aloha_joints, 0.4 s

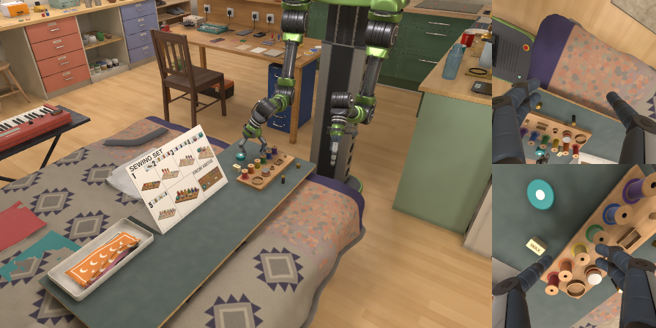R joints -15 16 94 -32 -89 -124, 583 -144 97, -3 4 -100, -68 73 5, 64, tips 0 -41 145, 12 39 146, -12 40 146. L joints -2 5 122 -14 -89 -162, 517 231 177, 1 0 -100, 94 34 1, 100, tips 0 59 146, 12 -58 146, -12 -58 146. Torso joints 535. Base. Camera 1828 671 1042, -68 -47 -56, -56 83 -1
[-0.038, 0.088, 2.130, -0.242, -1.547, -2.834, 0.79, 0.000, 0.059, 0.146, 0.012, -0.058, 0.146, -0.012, -0.058, 0.146, -0.255, 0.276, 1.640, -0.559, -1.560, -2.164, 0.50, 0.000, -0.041, 0.145, 0.012, 0.039, 0.146, -0.012, 0.040, 0.146, 0.535, 0.000, 0.000, 0.000]

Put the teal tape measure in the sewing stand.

[-0.038, 0.088, 2.130, -0.242, -1.546, -2.834, 0.79, 0.000, 0.059, 0.146, 0.012, -0.058, 0.147, -0.012, -0.058, 0.147, -0.128, 0.177, 1.734, -0.545, -1.526, -2.207, 0.51, 0.000, -0.041, 0.145, 0.012, 0.040, 0.146, -0.012, 0.040, 0.146, 0.535, 0.000, 0.000, 0.000]
